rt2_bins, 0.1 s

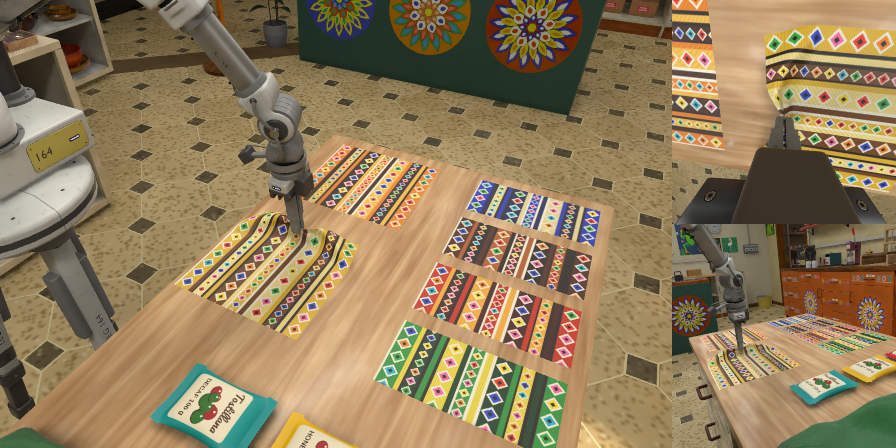R 513 239 756, 1 12 -99, -3 -99 -12, 2. Camera 915 -407 1368, -34 70 -63, 90 44 0

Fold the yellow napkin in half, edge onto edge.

0 127 120 136 141 128 128 255
